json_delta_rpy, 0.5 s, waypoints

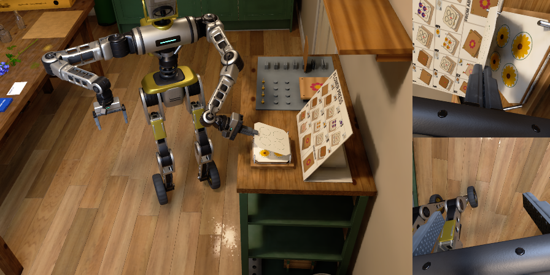R 299 -340 124, 0 0 -100, 0 -100 0, 110. L 610 218 125, 36 85 -39, -15 -36 -92, 0. Base. Camera 1783 -289 1253, -72 18 -67, 31 95 -8

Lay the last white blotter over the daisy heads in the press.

{"right": {"position": {"x": -0.1, "y": -0.3, "z": 0.5}}, "left": {"position": {"x": 2.6, "y": 5.6, "z": -25.2}, "rotation": {"roll": -0.1, "pitch": -0.1, "yaw": -0.1}}, "base": {"forward": 0.3, "left": 0.1, "turn_left": 0.0}}
